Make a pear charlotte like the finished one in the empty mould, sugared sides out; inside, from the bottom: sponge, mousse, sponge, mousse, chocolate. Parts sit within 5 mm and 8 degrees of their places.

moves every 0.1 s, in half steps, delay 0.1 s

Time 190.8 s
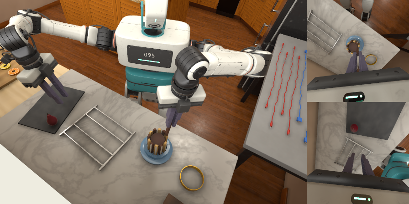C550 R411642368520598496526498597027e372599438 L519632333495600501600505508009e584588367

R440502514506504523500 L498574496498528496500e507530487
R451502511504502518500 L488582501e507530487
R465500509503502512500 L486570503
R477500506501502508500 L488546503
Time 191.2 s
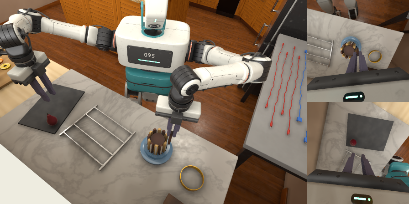C550 R398642371504600499528499596027e372599439 L520646332500600500598500480009e586594365

L494522501
R498500500500500502500
L500500500
R500500500
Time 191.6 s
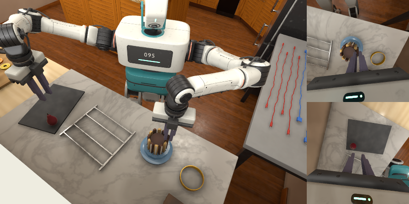C550 R395642372500600500529500596027e372599440 L518653332500600500598500481009e586596364

hold
hold
L496500502501500494500
L494502503499500490500
L494504503
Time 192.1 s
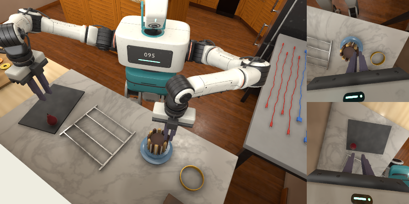C550 R395642372500600500529500596027e372599440 L518653332501600500598499481009e584596364

L498506502
L500510500
L500512498
hold
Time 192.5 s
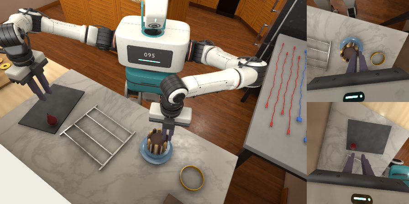C550 R395642372500600500529500596027e372599440 L517654333504600499598496481009e583596363

L500502500
hold
hold
L500504500
L500508500
